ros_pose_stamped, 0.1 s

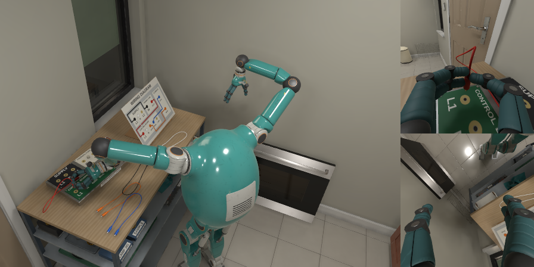R 319 -355 330, 0 0 -100, 0 100 0, 126, tips 0 -75 146, 12 74 147, -12 74 147. L 333 650 105, -8 98 -17, 100 9 5, 2, tips 0 12 130, 12 -5 131, -12 -10 132. Base. Camera -878 768 1386, 62 -45 -64, -55 -84 7
right_pose: {position: {x: 0.3187, y: -0.3547, z: 0.3296}, orientation: {x: 0.000, y: 1.000, z: 0.000, w: 0.001}}
right_gripper: {position: 0.1261}
right_thumb: {thumb_x: 0.0000, thumb_y: -0.0749, thumb_z: 0.1456}
right_index: {index_x: 0.0115, index_y: 0.0736, index_z: 0.1467}
right_middle: {middle_x: -0.0115, middle_y: 0.0736, middle_z: 0.1467}
left_pose: {position: {x: 0.3328, y: 0.6496, z: 0.1052}, orientation: {x: -0.506, y: -0.573, z: -0.449, w: 0.463}}
left_gripper: {position: 0.0024}
left_thumb: {thumb_x: 0.0000, thumb_y: 0.0120, thumb_z: 0.1300}
left_index: {index_x: 0.0115, index_y: -0.0049, index_z: 0.1305}
left_middle: {middle_x: -0.0115, middle_y: -0.0101, middle_z: 0.1321}
base: {forward: 0.0000, left: 0.0000, turn_left: 0.000}

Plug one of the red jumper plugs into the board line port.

right_pose: {position: {x: 0.3189, y: -0.3547, z: 0.3293}, orientation: {x: 0.000, y: 1.000, z: 0.000, w: 0.001}}
left_pose: {position: {x: 0.3324, y: 0.6499, z: 0.1035}, orientation: {x: -0.506, y: -0.574, z: -0.447, w: 0.463}}
left_gripper: {position: 0.0000}
left_thumb: {thumb_x: 0.0000, thumb_y: -0.0021, thumb_z: 0.1208}
left_index: {index_x: 0.0115, index_y: 0.0052, index_z: 0.1243}
left_middle: {middle_x: -0.0115, middle_y: 0.0039, middle_z: 0.1240}
base: {forward: 0.0002, left: -0.0002, turn_left: 0.000}
